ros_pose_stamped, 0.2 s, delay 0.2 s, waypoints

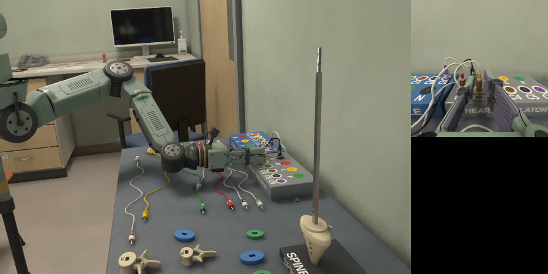R 899 -57 830, 100 -2 -6, -2 -100 1, 19. Base. Camera 608 -1082 1221, 13 94 -30, 99 -16 -6
pose: {position: {x: 0.8987, y: -0.0572, z: 0.8296}, orientation: {x: 0.727, y: -0.004, z: 0.687, w: 0.013}}
gripper: {position: 0.0190}
base: {forward: 0.0000, left: 0.0000, turn_left: 0.000}

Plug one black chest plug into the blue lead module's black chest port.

pose: {position: {x: 0.8878, y: -0.0525, z: 0.8477}, orientation: {x: 0.736, y: -0.094, z: 0.665, w: 0.083}}
base: {forward: 0.0000, left: 0.0001, turn_left: 0.000}
